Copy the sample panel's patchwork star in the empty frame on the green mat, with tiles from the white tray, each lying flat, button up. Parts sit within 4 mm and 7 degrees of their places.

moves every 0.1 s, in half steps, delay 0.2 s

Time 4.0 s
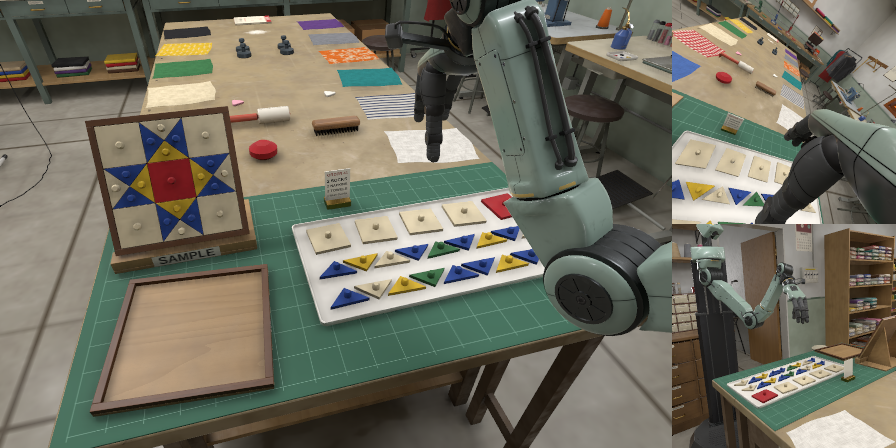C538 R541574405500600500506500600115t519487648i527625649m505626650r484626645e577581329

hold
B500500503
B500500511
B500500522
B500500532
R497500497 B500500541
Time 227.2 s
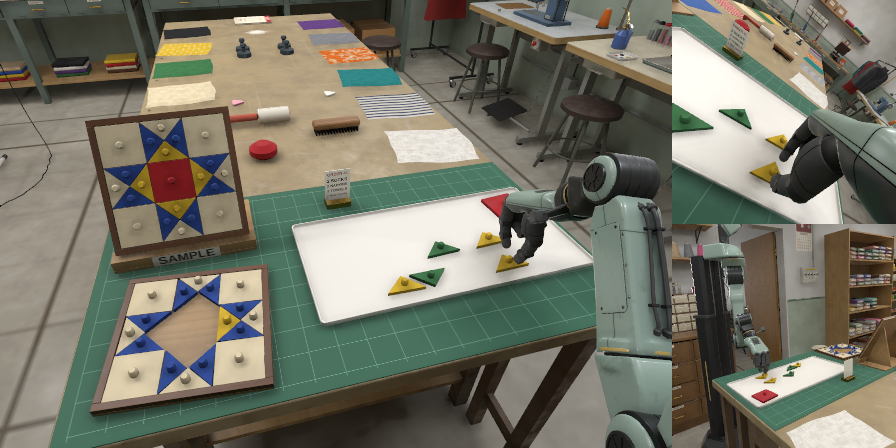C538 R589632398500600500481500598012t519534649i521578650m508553590r486549579e592617295

R500520500i500496500
R500512500t500504500i500496500
R500506500t500504500i500496500
Rt500504500i500496500
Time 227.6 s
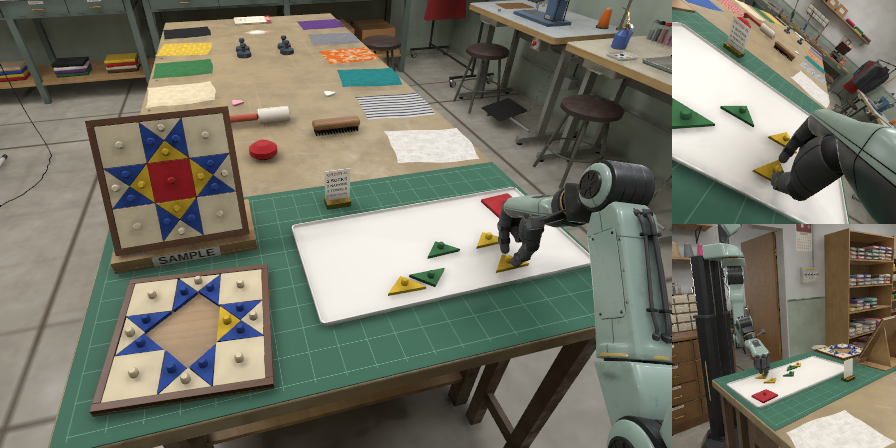C538 R589636398500600500481500598006t519538649i521575650m508553590r486549579e592617293

Rt500499500i500495500
R500500500t500501500i500499500
R500488500t501505498i501496498m500500499r500500499
R499474498t501510497i501493497m500500496r500500497
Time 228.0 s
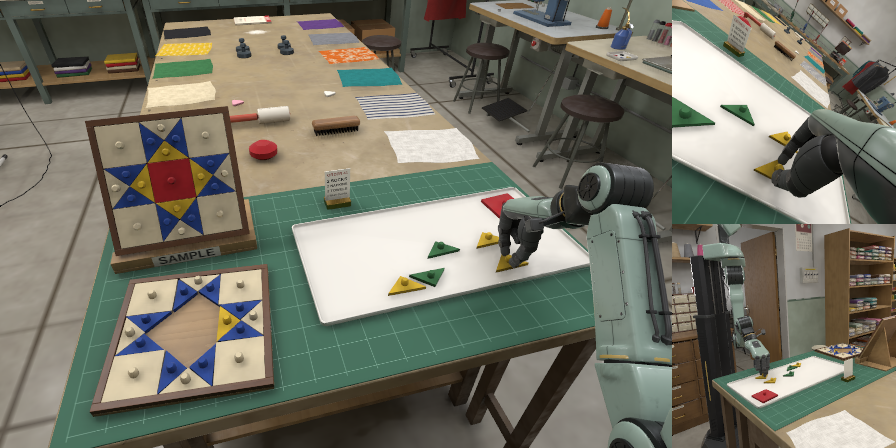C538 R589636398500600500481500598002t519540649i521571651m508553590r486549579e592617293

R494458499500498498500t501512497i501491497r500500496
R484448496500496500500t501510497m500500496
R457452490500490500500m500500496r500500497
R430464481500482500500m500500496r500500497
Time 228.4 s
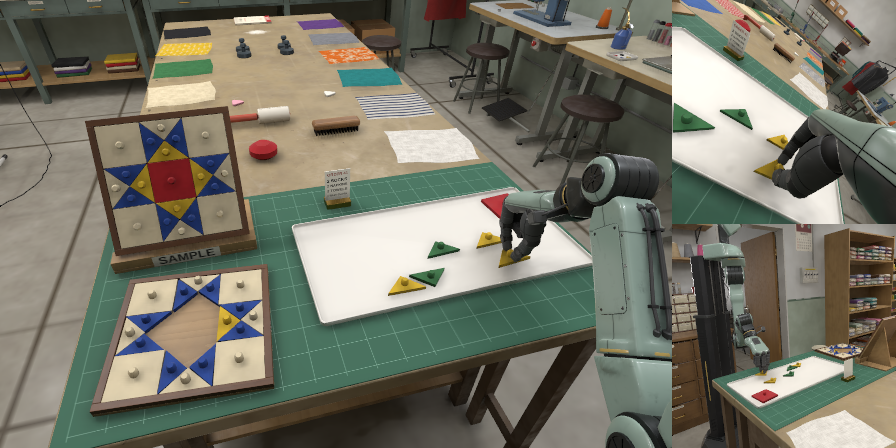C538 R589631398500600500481500598000t519542648i521571650m508553586r486549577e592617295

R413478477500476500500m500500496r500501497
R404490473500474500500t502508498m500500496r500501497
R400498472498474501500
R399500474498474501500m500500497r500501497
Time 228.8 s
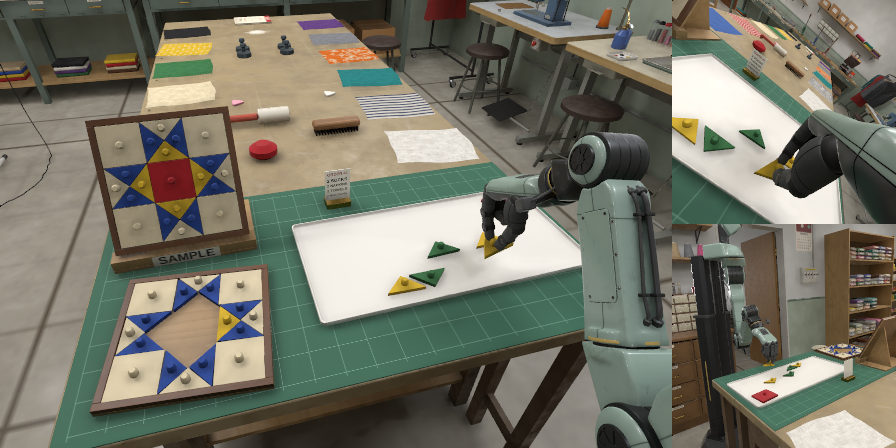C538 R575623395501600501469500595000t519543648i521571650m508553582r486549573e590617298

R399500474500474502500
R400500472500474502500m500501497r500501497
R400500472500474502500
R397500473499472504500
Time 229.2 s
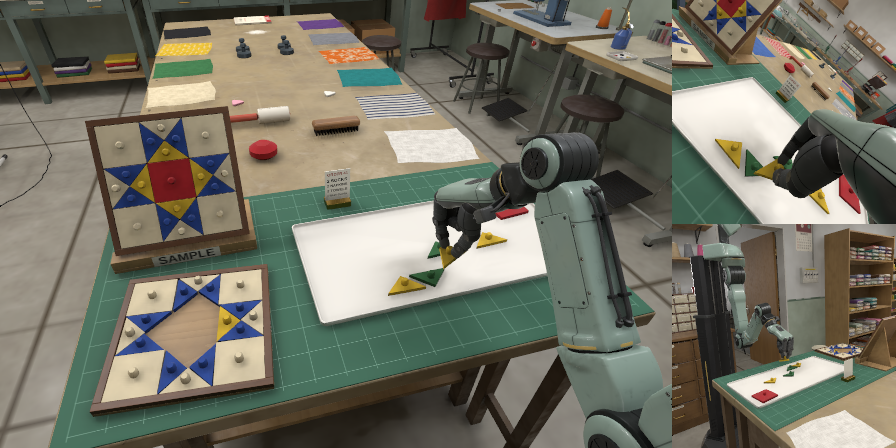C538 R552622388501600500451500587000t519542648i521570650m509553578r486550569e587617298

R397502473499472504500
R399502474500474502500
R399500474500474502500
R399500474500474502500
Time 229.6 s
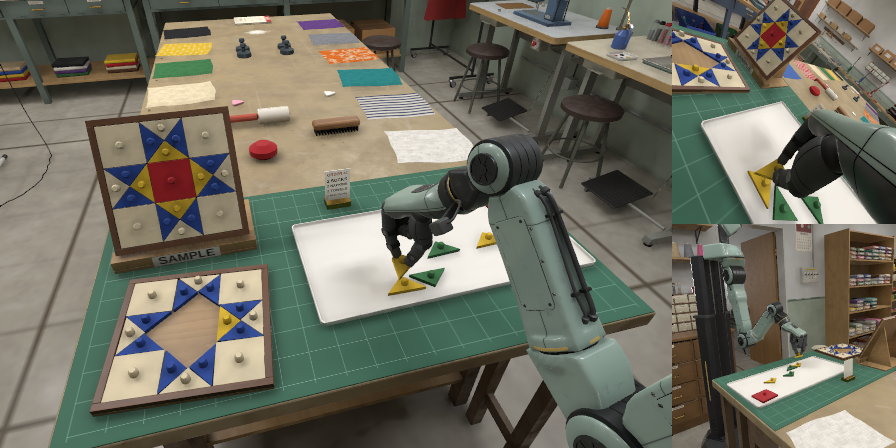C538 R530623382501600500434501575001t519542648i521570650m509554576r486551567e583616301

R399500474500474502500
R399500474500474502500
R397500473499474504500
R397500473499474504500
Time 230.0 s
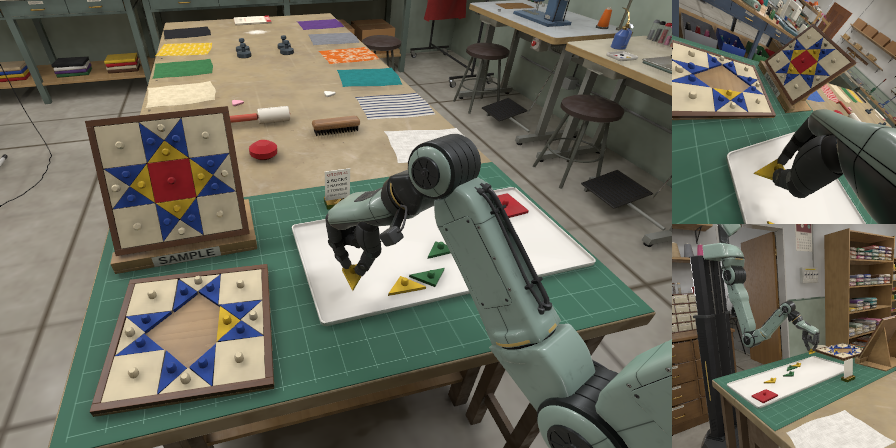C538 R508623377501600500420501561001t519542648i521570650m509554576r486551567e575614305

R399500474500474502500
R400500472500474502500
R399500474501474502500
R399500474501474502500
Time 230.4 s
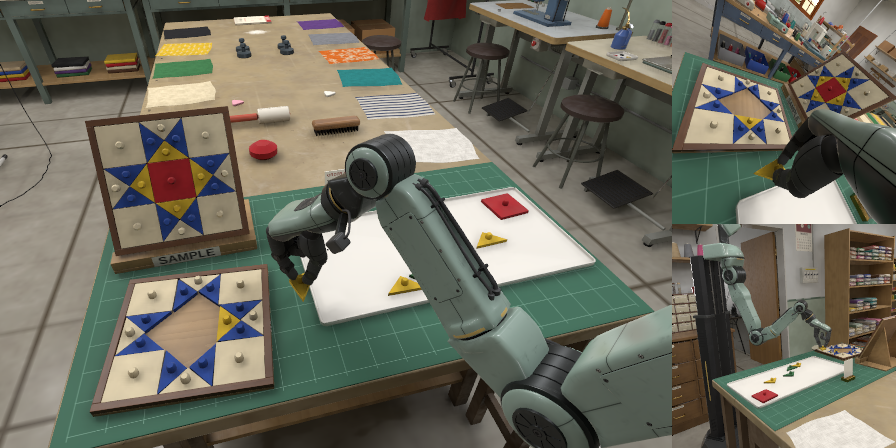C538 R485623371501600500410501543001t519542648i521570650m509554576r486551567e565611310

R399498474499474504500
R399498474499474504500
R399500474500474502500
R399500474500474502500
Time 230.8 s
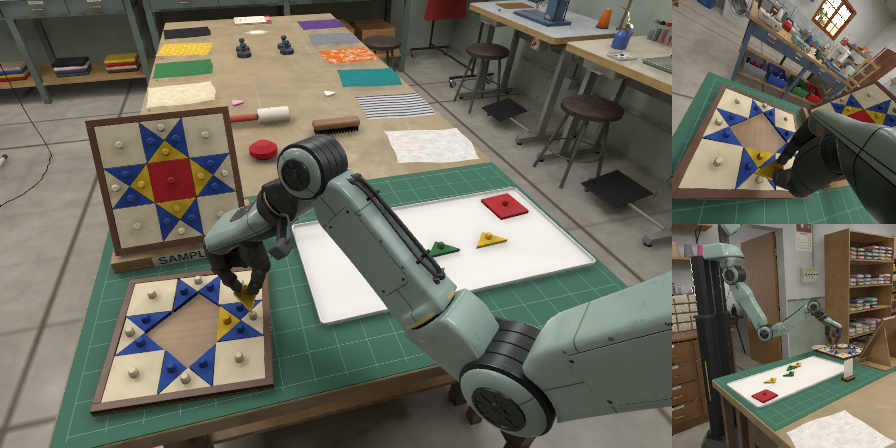C538 R462623365501600500403501524001t519542648i521570650m509554576r486551567e552605315

R405502475500476502500t503509497r500501500
R415508477501478504500
R434518484501482504500
R455526489500488502500
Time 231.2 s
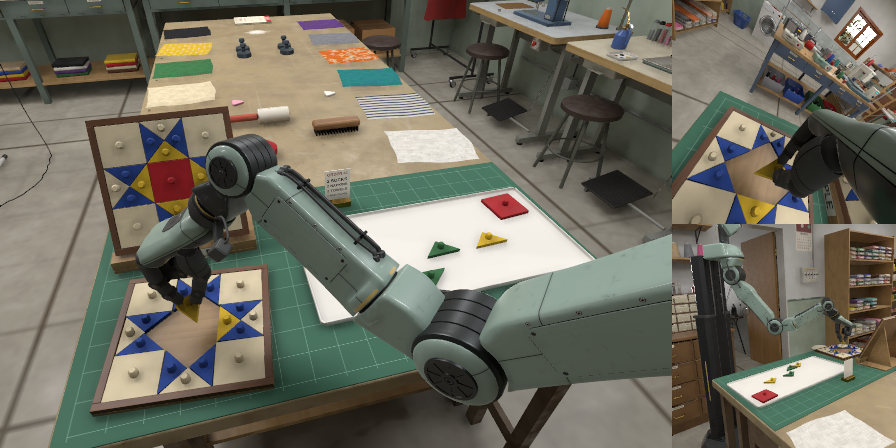C538 R441623359502600500400502505001t519542648i521570650m509554576r486551567e538595319

R476528496
R492526500
hold
R502506500
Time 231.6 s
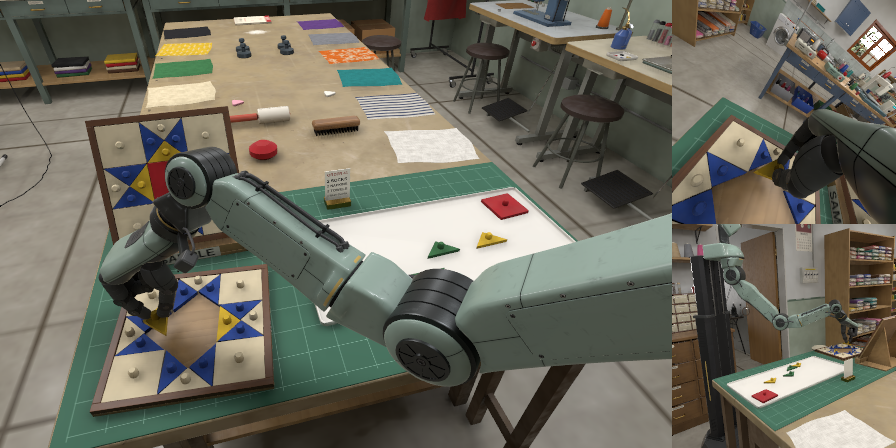C538 R430628356501600500400501495001t520542648i521570650m509554576r486552567e531590320

hold
hold
hold
R501508502500508502500
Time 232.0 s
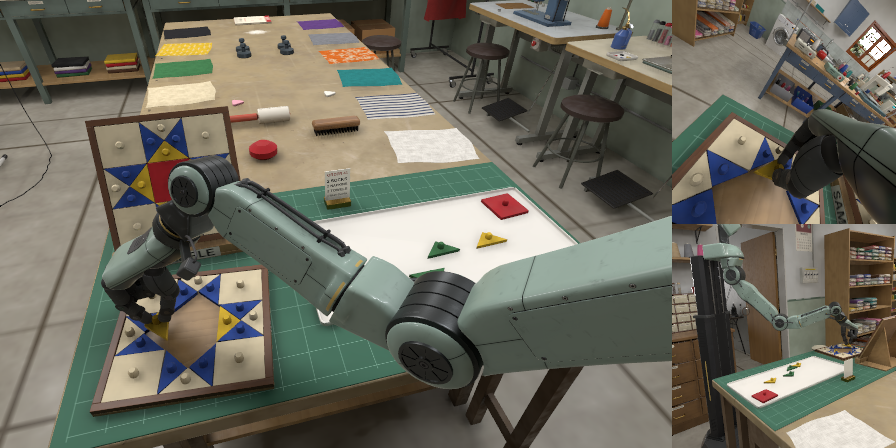C538 R430630356501600500400501495001t520542648i521570650m509554576r486552567e531591319

R501518502500516502500
R502522500500512500500
R500520500
R498516500
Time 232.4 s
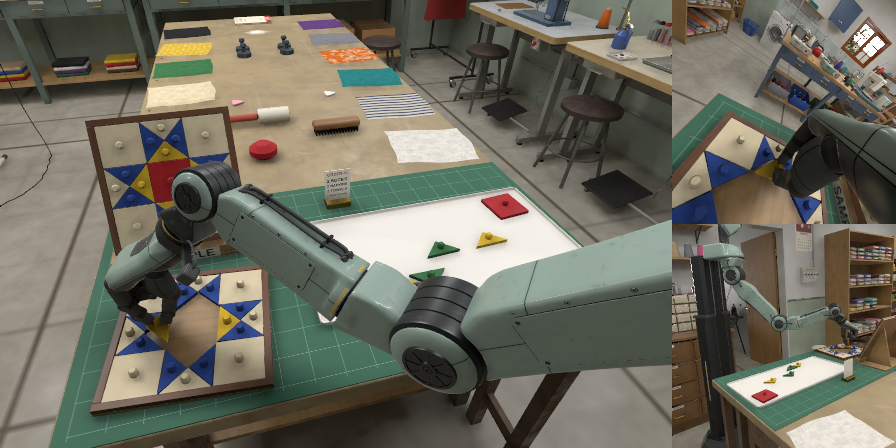C538 R430632356500600499400500501001t520542648i521570650m509554576r486552567e533592318

R494510499
R492504498
R494500499
R496502499
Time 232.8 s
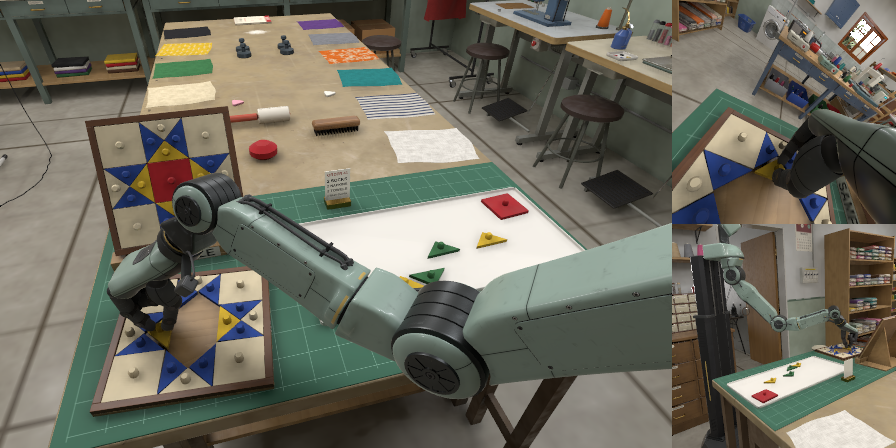C538 R429636356500600500400500503001t520542648i521570650m509554576r486552567e533592318

R498504500
hold
hold
hold
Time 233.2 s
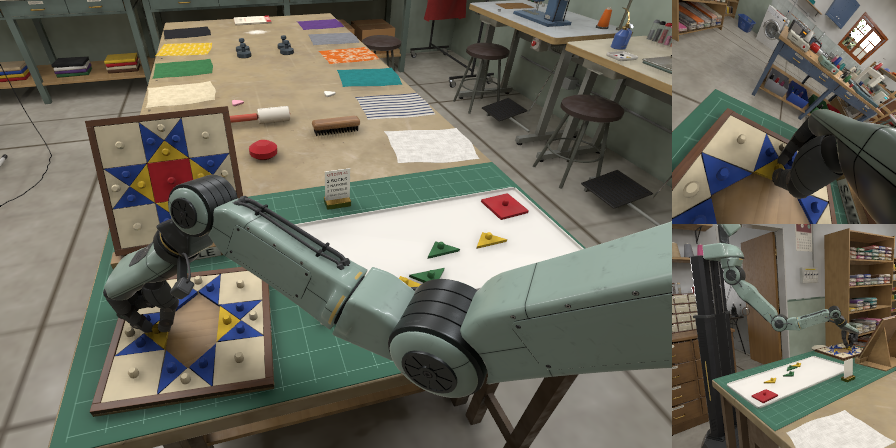C538 R428636356500600500400500503001t519542648i521570650m509554576r486552567e532592318

Rt501504499i501495499
Rt500501500i500500501
Rt500499500i500501500
hold
Rt501500499i500501499
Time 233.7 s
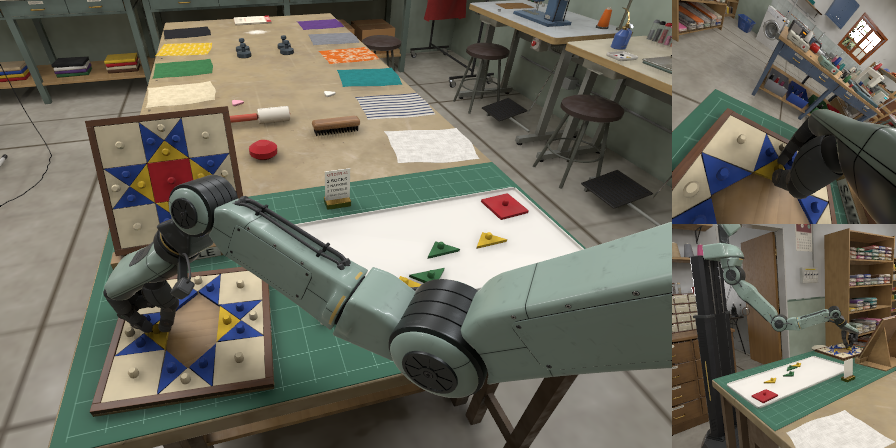C538 R428636356500600500400500503002t519541648i522570650m509554576r486552567e532592318

Rt500499500i499502500
Rt500495500i499506500m500500501r500500501
Rt500494500i499508500m500500502r500498505
Rt500496500i499508500m500499508r500497508
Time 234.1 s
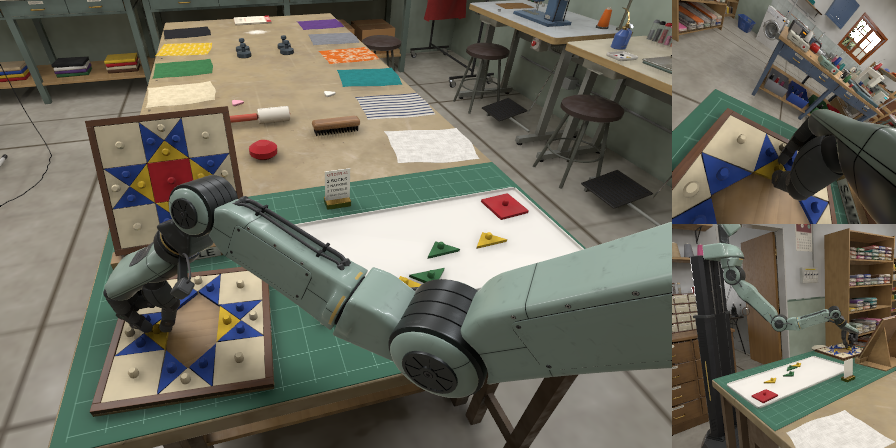C538 R428636356500600500400500503004t519540648i521571650m509554576r486552567e532592318

Ri499506500m500499506r500497508
R500492500i499504501m499499508r500499506
R502474500m499500506r500500504
R511460505500504500500i500498500m500500506
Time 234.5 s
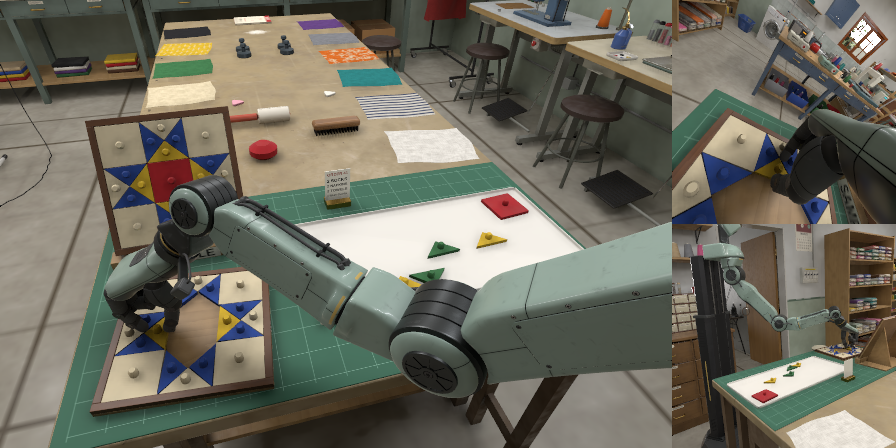C538 R428636356500600500400500503012t519535648i520579649m509553582r486549575e532592318

R529454509500510500500i500496500m500500503
R554462513500516498500m500500502
R575474520500524498500i500498500r500500501
R591488524500530500500
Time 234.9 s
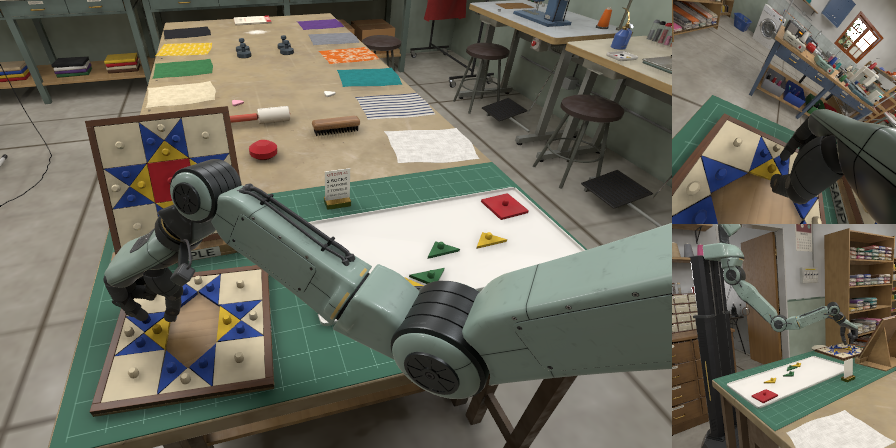C538 R431629357499600500400499507013t519535648i520580650m508552589r486549579e534593318

R599496526500532500500
R599500526499532498500
R599502526499532498500
R599502526499532498500
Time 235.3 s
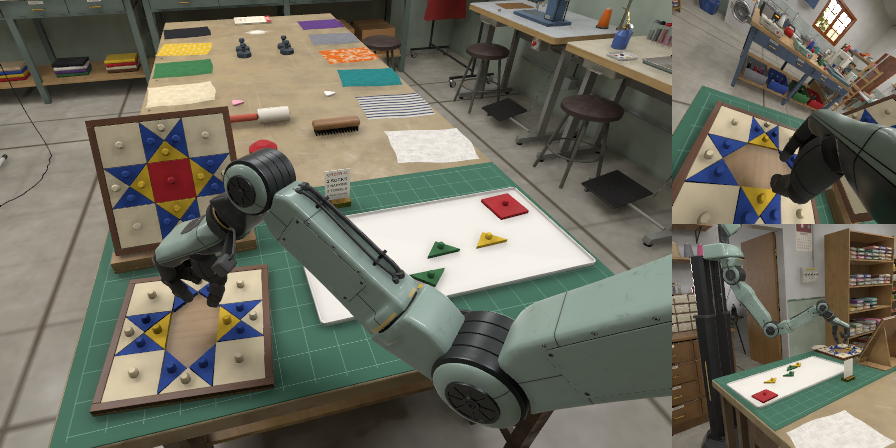C538 R450625362499600501404499528012t519535648i520579650m508552590r486549580e547603314

R601502526499532498500
R600502528500532498500
R600502528501532496500
R601500526499532496500
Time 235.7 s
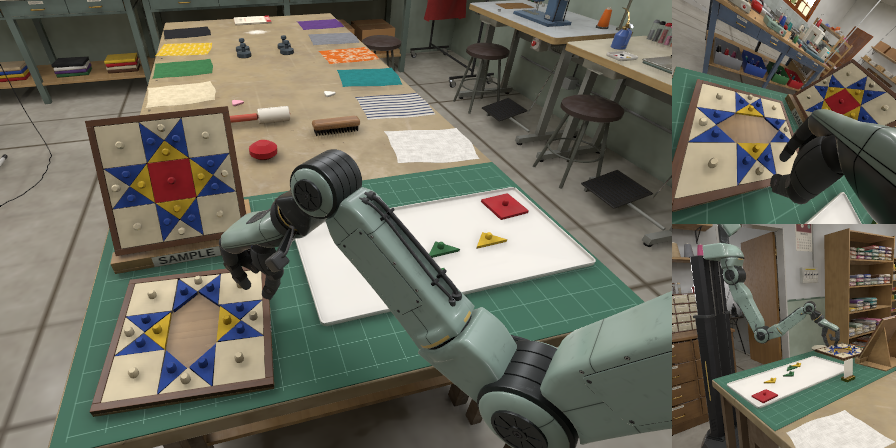C538 R472625367499600500414499550012t519535648i520579650m508552590r486549580e560610309

R599500526499532498500
R599502526500532498500
R601502526500532498500
R601502526500532498500
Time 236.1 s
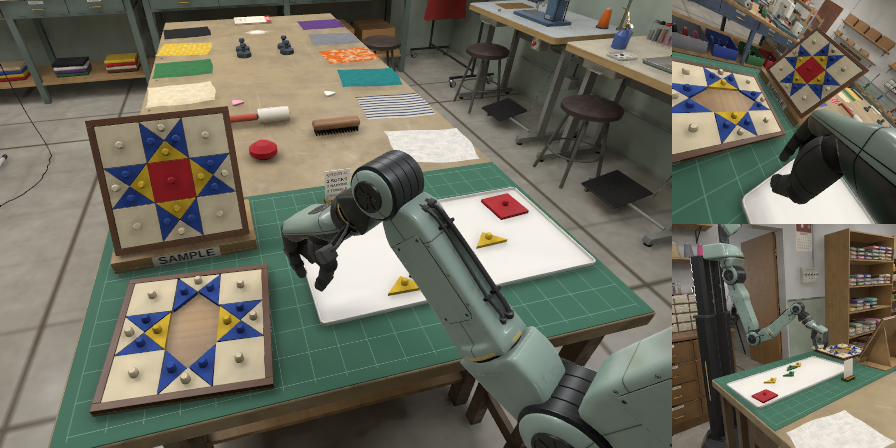C538 R495625373499600500429500570012t519535648i520579650m508552590r486549580e571614304

R600502528500532498500
R594502527500532498500
R589506523499530498500
R573514520499524498500
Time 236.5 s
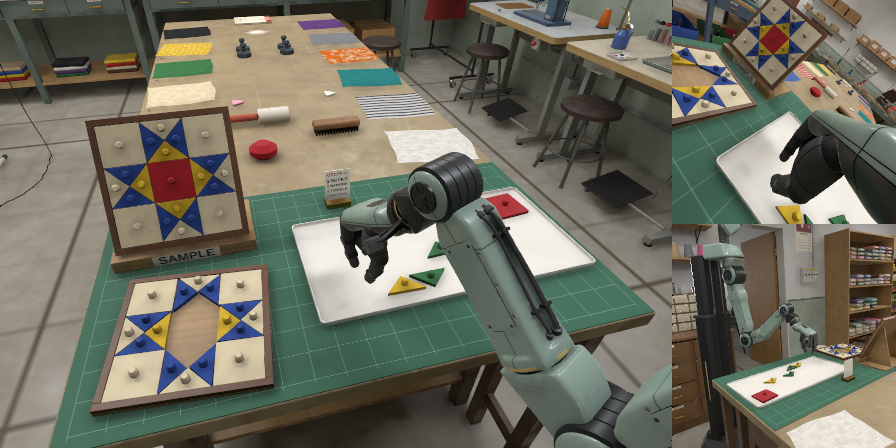C538 R517625379499600500448499585012t519535648i520579650m508552590r486549580e580616298

R554524515501518496500
R533530510501512496500
R514530503
R502522500
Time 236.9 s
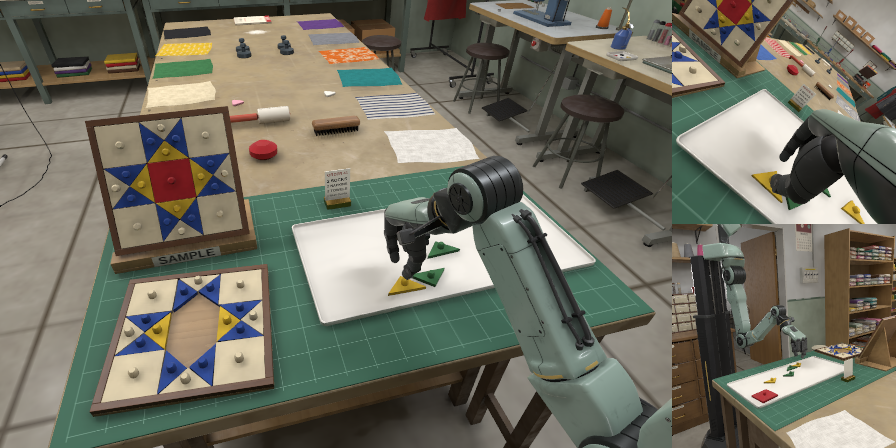C538 R533628383499600500465500594012t519535648i520579650m508552590r486549580e585617294

hold
R500502500
hold
hold
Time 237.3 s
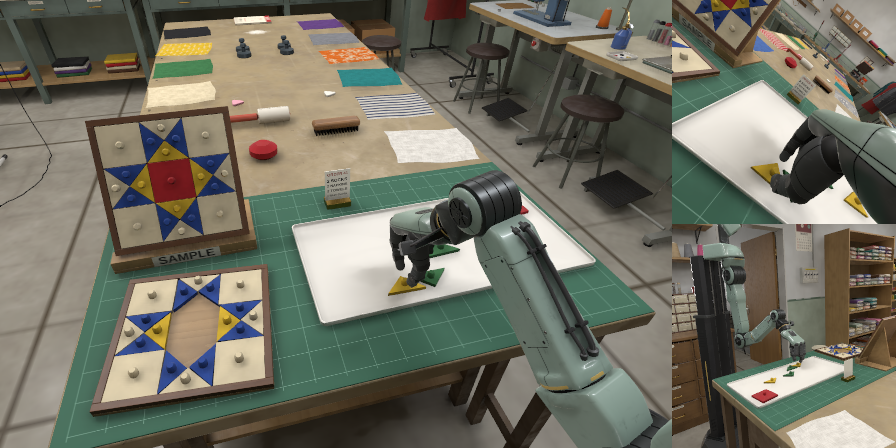C538 R535633383500600500467500594012t519535648i520579650m508552590r486549580e587617291

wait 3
R500510500t500502501i500496500
R500520500t500503501i500495500
R500520500t500504500i501494500
R500512500t500506500i501494500
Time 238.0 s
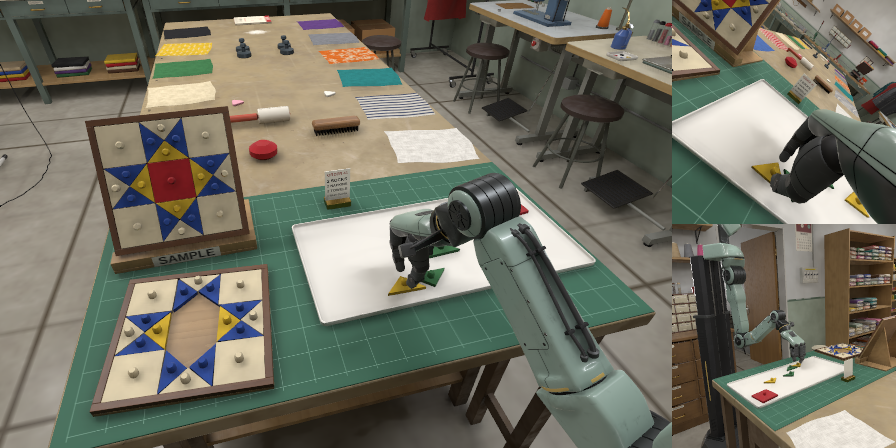C538 R535634383501600500467500594010t519535649i521577650m508552590r486549580e587617291

R500506500t500506500i501494500
R500502500t500505500i500494500
Rt500502499i500498499
R500500500t501505498i501495498m500500499r500500499
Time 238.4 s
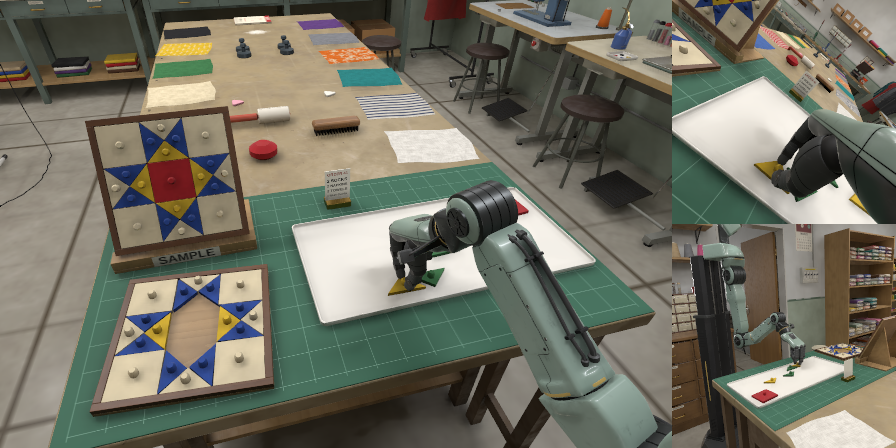C538 R535636383500600500467500594002t519540649i521570651m508552590r486549580e588617290

R500488500t501509497i501491497m500500496r500500496
R500474500t501511497i502489497
R494458499m500500496r500500496
R482448498m500500496r500500497
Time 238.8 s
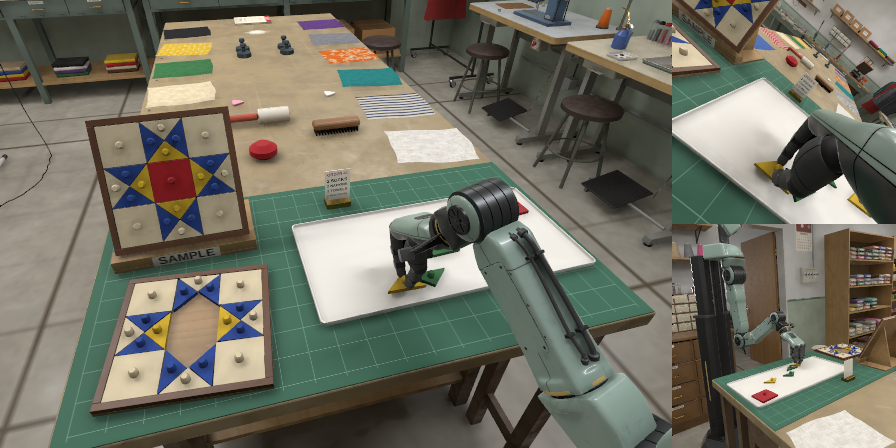C538 R535634383500600500467500594000t519541649i521569650m508552587r486549577e587617290

R456452496500502500500m500500496r500500497
R428462491m500500496r500501497
R409478486500502500500m500500496r500501497
R398492486
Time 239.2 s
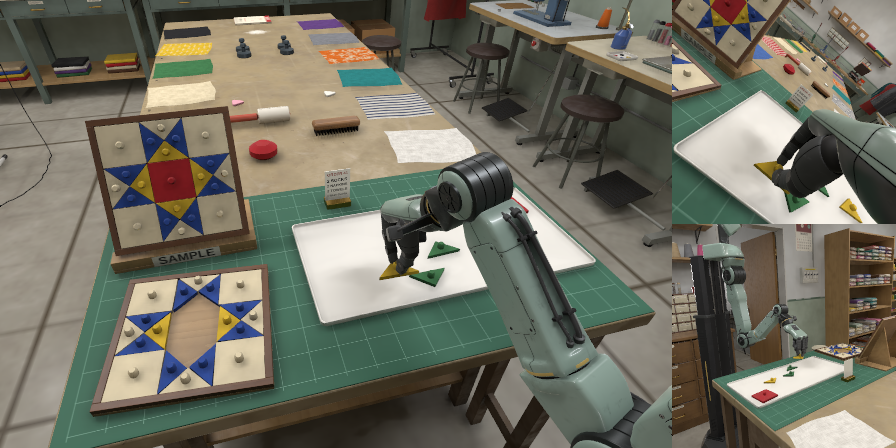C538 R528624382500600500468500595000t519541649i522569651m508553582r486549573e583617296

R397498485500502500500m500500497r500501497
R397498485500502502500
R397500485500502502500m500501497r500501497
R398500486500502502500
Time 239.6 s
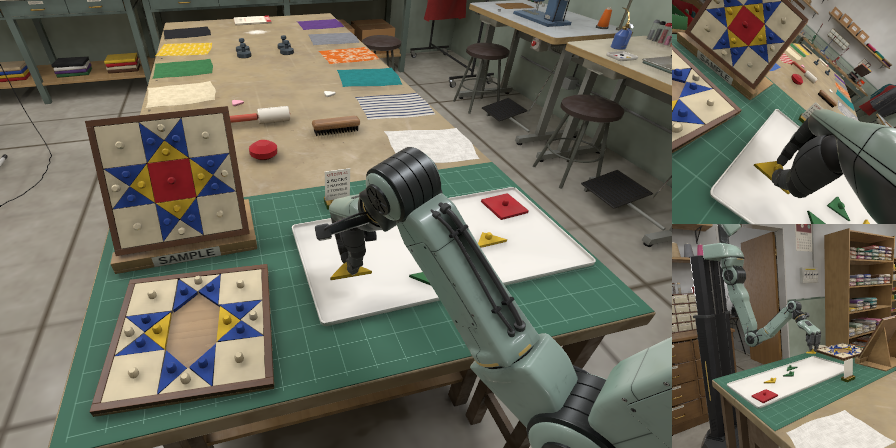C538 R506622379501600500469500595000t519541649i522569651m508553578r486550570e572614302

R398500486500502502500
R397500485500502502500
R397498483500504500500
R398498486
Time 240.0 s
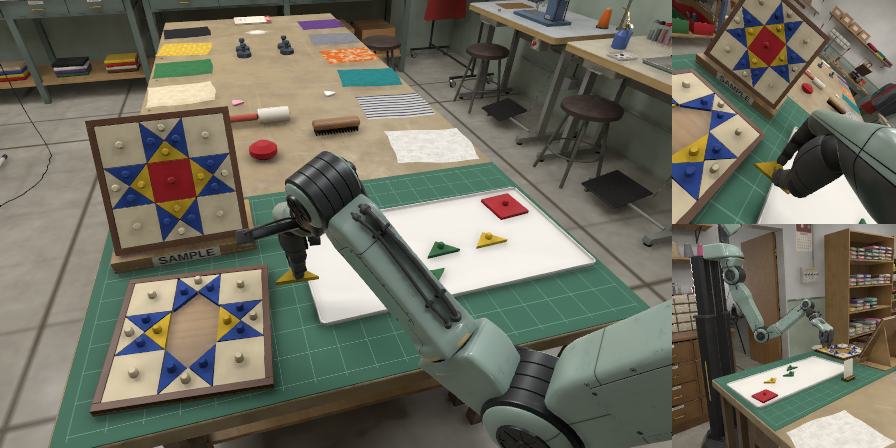C538 R483623376500600500471500596001t519541649i522569651m508554576r486551567e559610307

R398500486501502502500
R398500486
R404502487500502502500
R415506488500502502500
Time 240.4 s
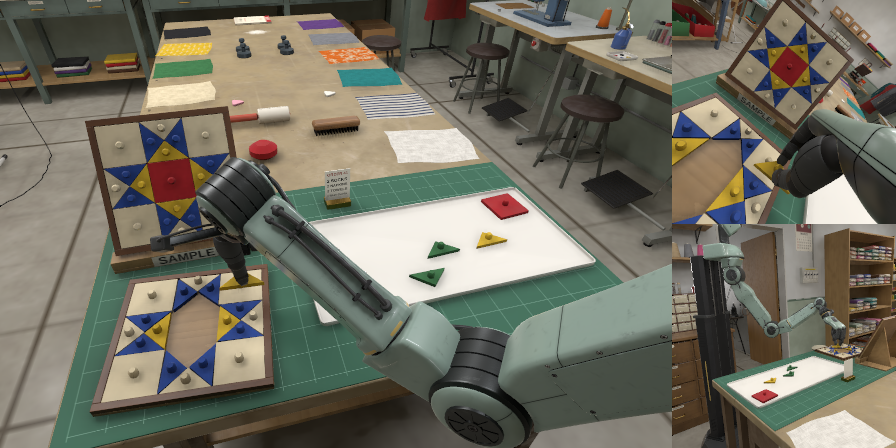C538 R459623373501600500473500596001t519541649i522569651m508554576r486551567e543602309

R432516490501502502500
R454526495
R478530499
R496526501
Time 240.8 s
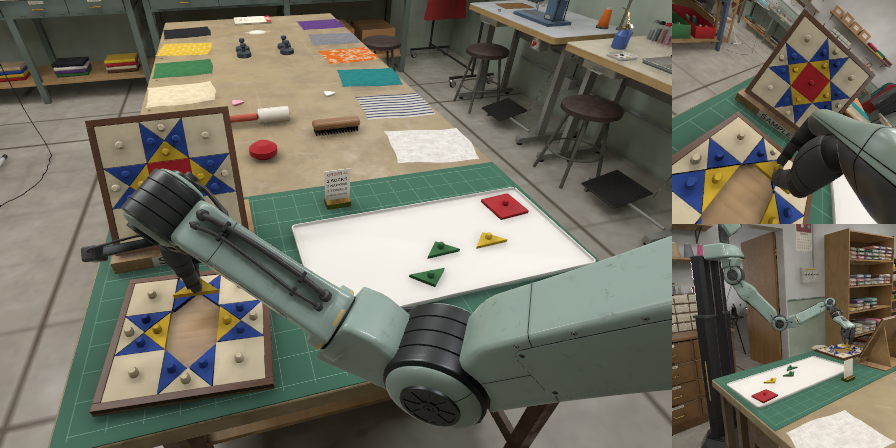C538 R442625371501600500475500597001t519541649i522569651m508554576r486551567e530593310

R502516500
R502506500
hold
hold
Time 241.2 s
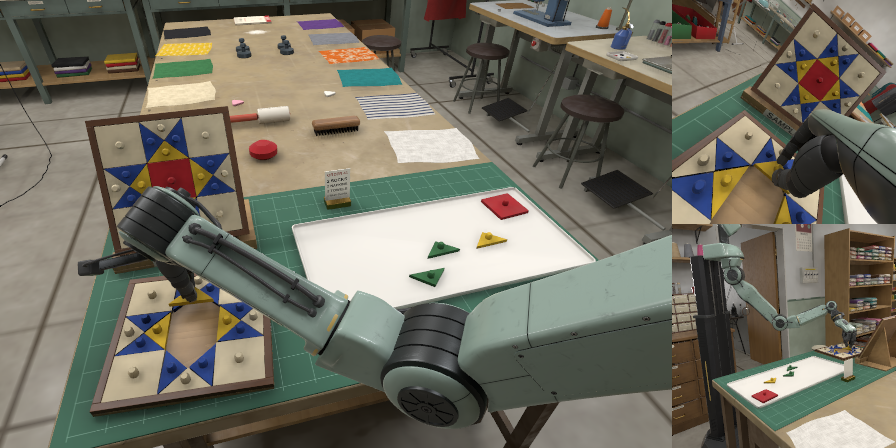C538 R440630371500600500475500597001t519541649i522569651m508554576r486551567e529592310

hold
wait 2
R501510502500498500500
R501520502
R501522502500498500500
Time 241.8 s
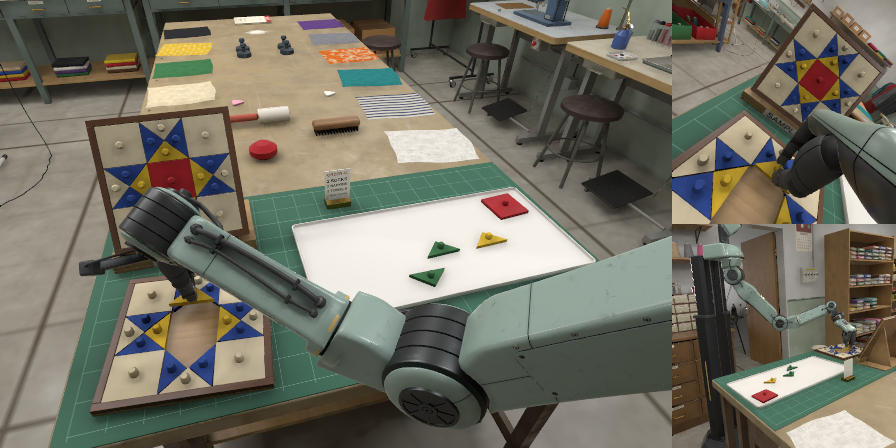C538 R440630371500600500475500597001t519541649i522569651m508554576r486551567e529593310

R500518502
R499514504
R499508506
R498502508
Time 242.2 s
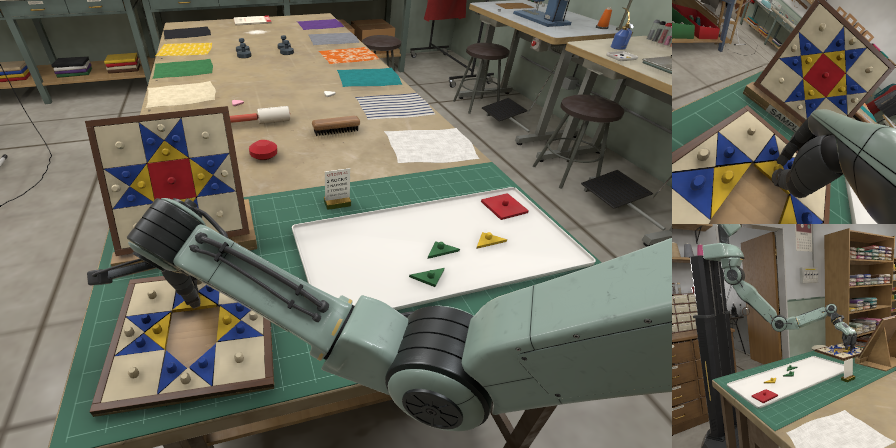C538 R440635371500600500473500596001t519541649i522569651m508554576r486551567e530594310

R498502508
hold
R500502500t502510497r500501500
R500502500
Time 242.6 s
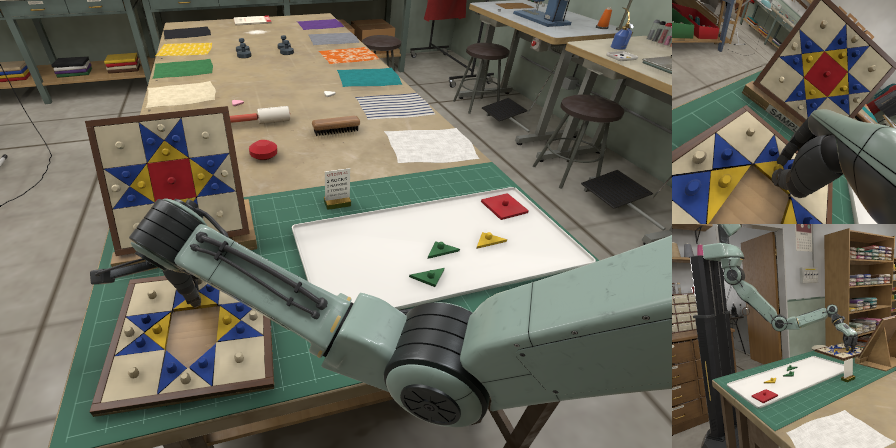C538 R440636373500600500473500596001t519541649i522569651m508554576r486551567e530593311

hold
hold
Rt501505499i501495498
Rt499500500i500499500
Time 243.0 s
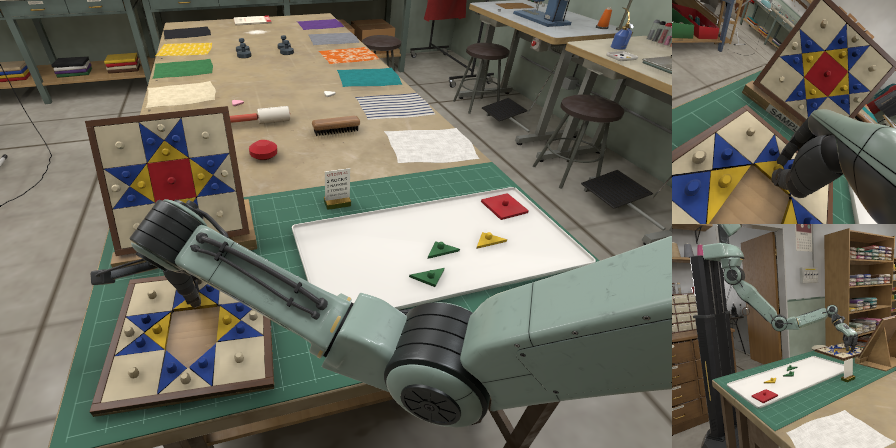C538 R440636373500600500473500596001t520541649i522569651m508554576r486552567e530593311

Rt500499500i500501500
hold
Rt501500500i500501500
Rt500499500i499502500
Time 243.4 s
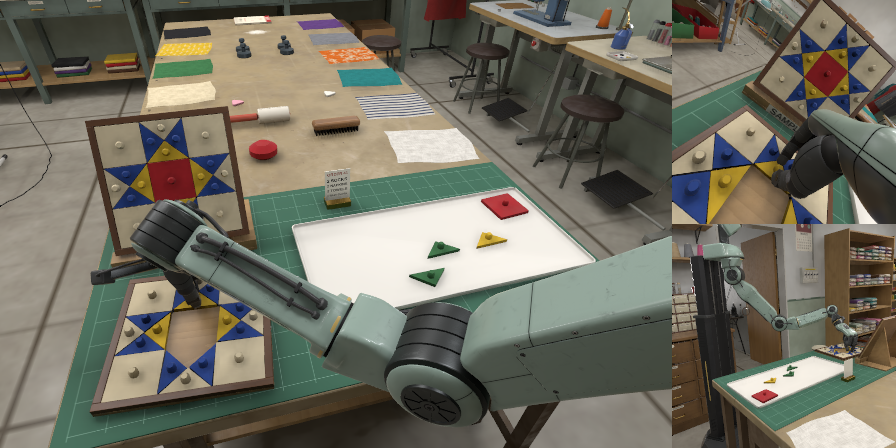C538 R440636373500600500473500596003t519539649i522570651m508554576r486552567e530593311

Rt500495500i499506500m500500501
Rt500492499i499510499m500500502r500498505
Rt500495500i499510499m500499509r500499506
Rt500499500i499505500m500499506r500499506
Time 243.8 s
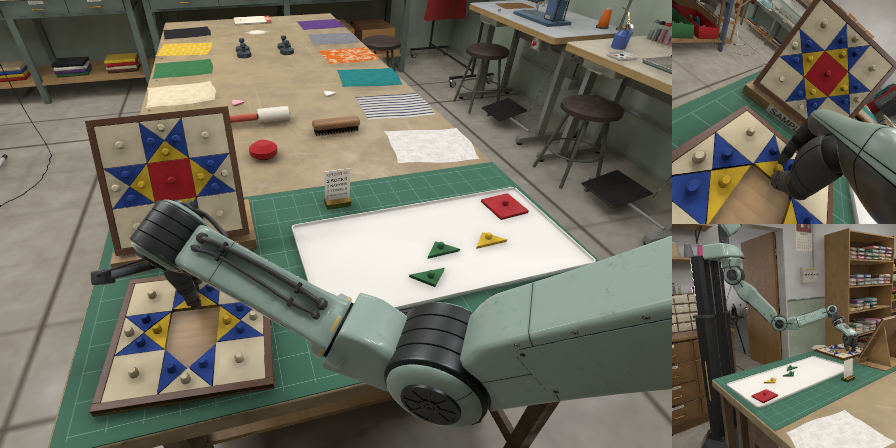C538 R440636373500600500473500596008t520536649i521574650m508554576r486552567e530593311

R500490500i500499500m500497506r500499506
R502472500i500497500m500498505r500499505
R514460503500504500500m500499504r500499505
R533456510500508500500
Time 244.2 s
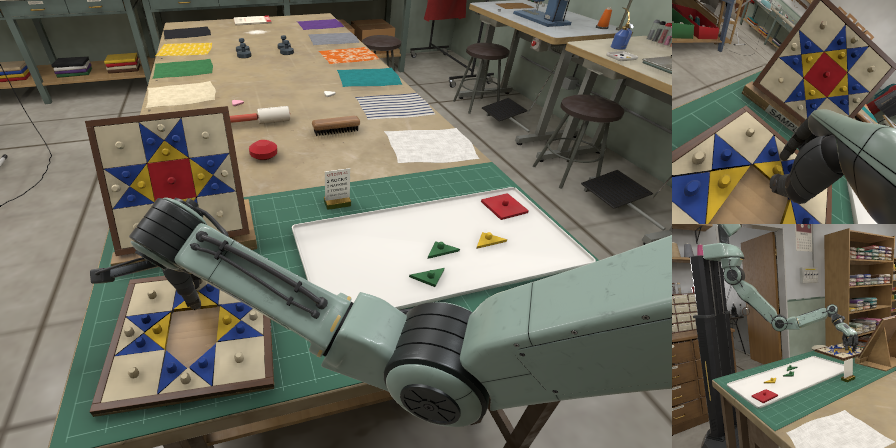C538 R440634373500600500473500596013t520534649i521580650m508551584r486549576e530593311

R557464518498514500500m500501502
R580476526498520500500
R596490529500524498500m500501502
R602498531500526498500m500501501
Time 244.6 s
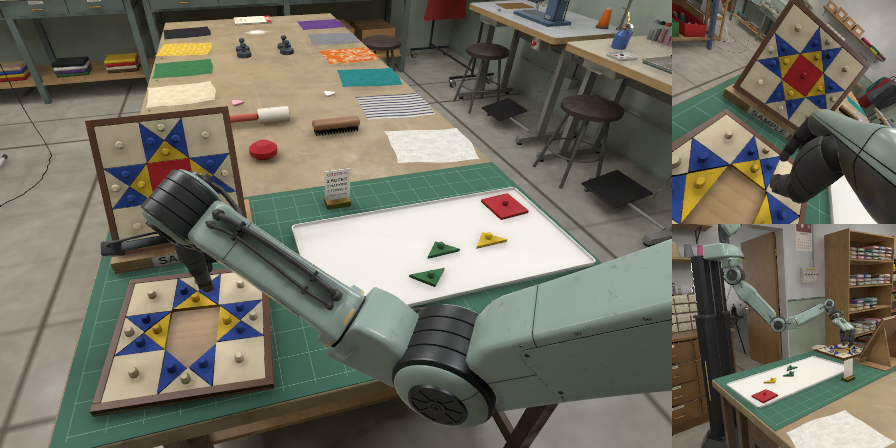C538 R449626376499600500481500598012t520534649i521579650m508551588r486549580e532595311

R601502533499526498500
R601502533499526498500
R604502531500526498500
R604502531500526498500
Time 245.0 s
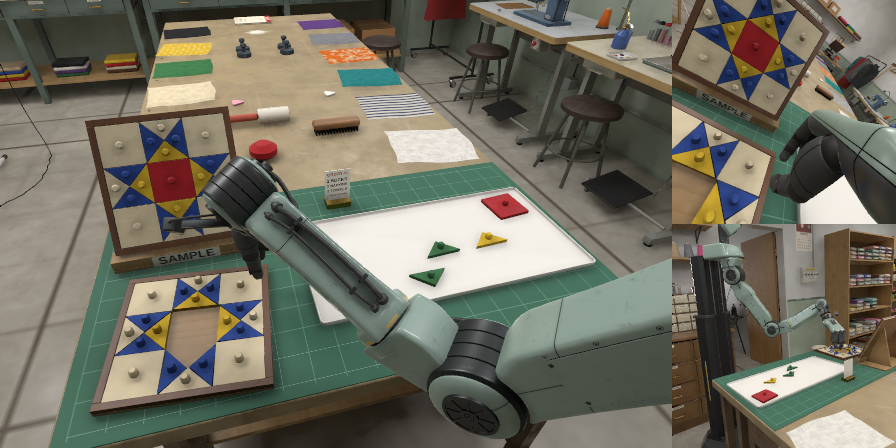C538 R471625382499600500501500600012t520534649i521579650m508552589r486549580e543601312

R603502533499526498500
R603500533499526498500
R601500533500526498500
R602502531500526498500
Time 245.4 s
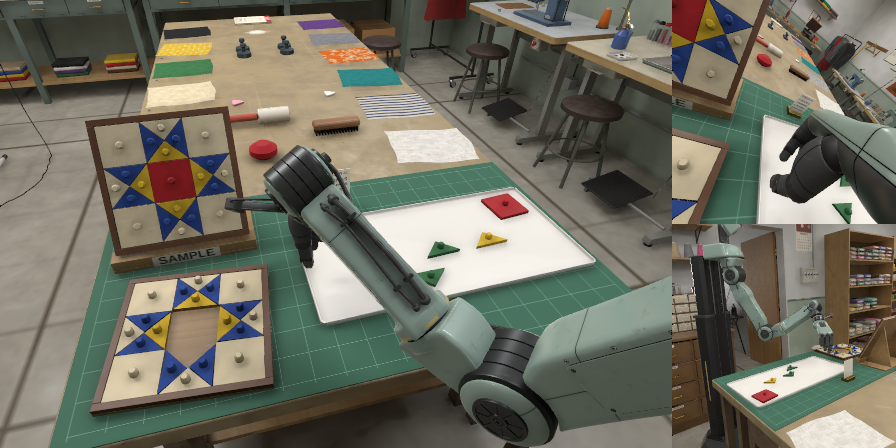C538 R494625389499600500520500598012t520534649i521579650m508552589r486549580e553606312

R604502531500528498500
R604502531500528498500
R602500531499526498500
R601500533499526498500
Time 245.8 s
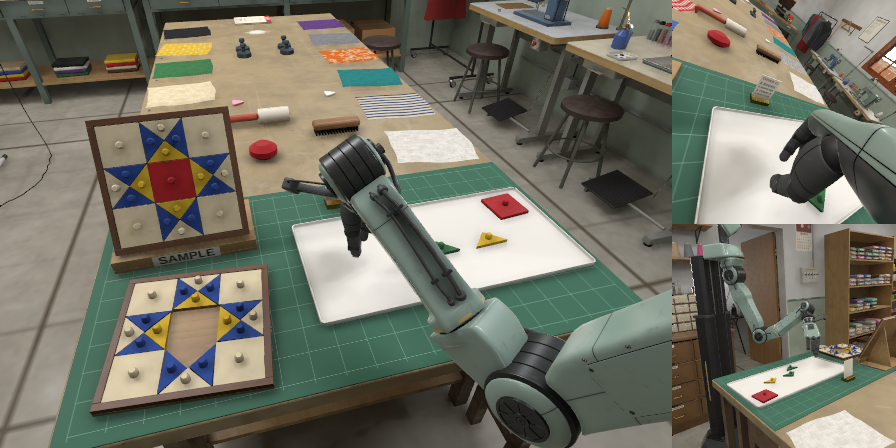C538 R517625396499600500540500592012t520534649i521579650m508552589r486549580e562609312

R601500533500526498500
R602500531500526498500
R602502531500526498500
R602502531500526498500
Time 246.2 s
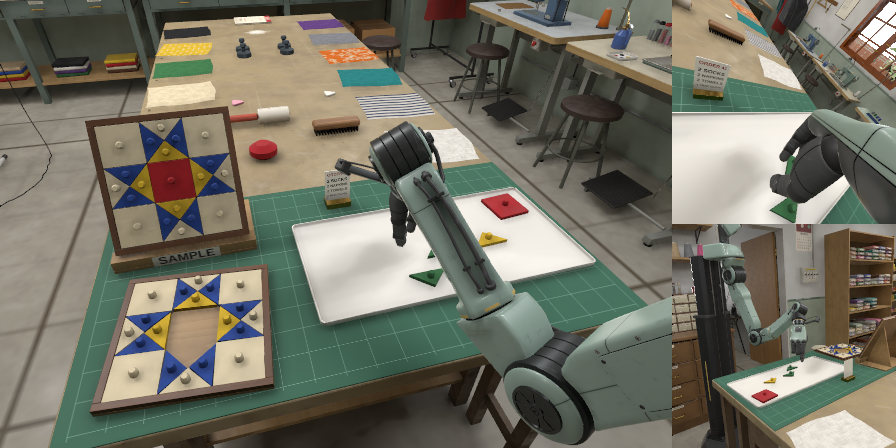C538 R540625403499600500557501582012t520534649i521579650m508552589r486549580e569610314

R600500530500526498500
R599500532500526498500
R597502532500524498500
R592504528500522498500
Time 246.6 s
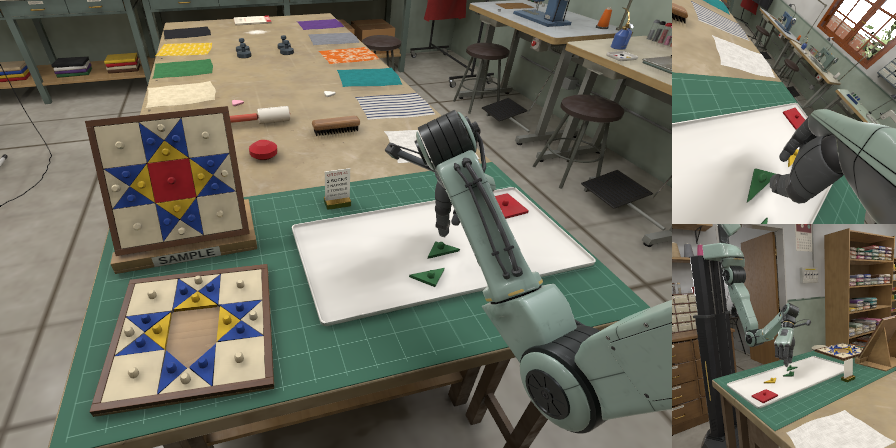C538 R562625409499600500572501569012t520534649i521579650m508552589r486549580e575611317

R577512523500520498500
R557524518500516498500
R534528512502510499500
R514530503
